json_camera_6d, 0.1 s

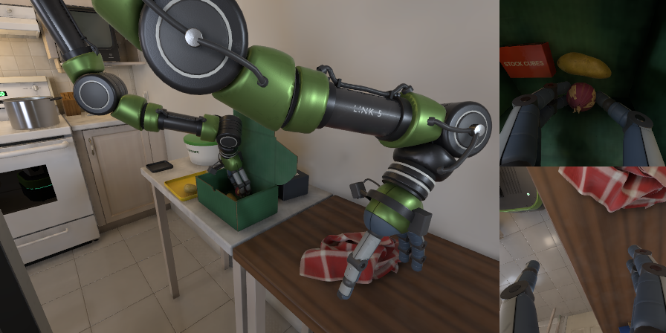R 208 169 409, 2 93 36, 91 -17 39, 126, tips 0 -75 146, 12 74 147, -12 74 147. L -31 82 890, 27 88 38, -48 -22 85, 33, tips 0 25 145, 12 -25 147, -12 -26 147. Base. Camera 436, -2 -93 -36
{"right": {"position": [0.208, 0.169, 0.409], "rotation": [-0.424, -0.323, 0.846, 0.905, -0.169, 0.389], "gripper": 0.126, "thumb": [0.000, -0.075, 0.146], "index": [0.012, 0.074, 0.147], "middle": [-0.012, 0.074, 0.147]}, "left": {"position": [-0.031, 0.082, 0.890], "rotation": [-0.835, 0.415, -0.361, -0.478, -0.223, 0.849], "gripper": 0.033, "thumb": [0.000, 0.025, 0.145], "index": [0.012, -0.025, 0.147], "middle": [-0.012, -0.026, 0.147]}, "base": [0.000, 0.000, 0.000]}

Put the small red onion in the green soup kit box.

{"right": {"position": [0.208, 0.169, 0.409], "rotation": [-0.424, -0.324, 0.846, 0.905, -0.169, 0.389], "gripper": 0.126, "thumb": [0.000, -0.075, 0.146], "index": [0.012, 0.074, 0.147], "middle": [-0.012, 0.074, 0.147]}, "left": {"position": [-0.032, 0.090, 0.893], "rotation": [-0.836, 0.415, -0.359, -0.475, -0.219, 0.852], "gripper": 0.019, "thumb": [0.000, 0.016, 0.143], "index": [0.012, -0.017, 0.145], "middle": [-0.012, -0.018, 0.145]}, "base": [0.000, 0.000, 0.000]}
